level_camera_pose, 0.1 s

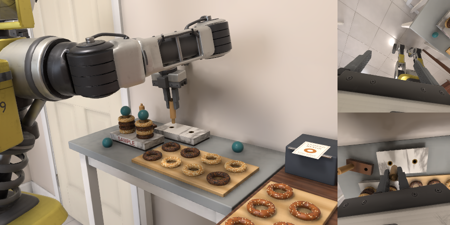R -3 279 1053, 8 99 12, 82 0 -57, 20. L -496 93 1011, 0 100 0, 92 0 -39, 110. Base. Camera 1233, -2 28 96, 100 6 0
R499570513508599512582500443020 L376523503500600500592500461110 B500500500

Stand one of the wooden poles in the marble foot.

R509570506509599511579500439000
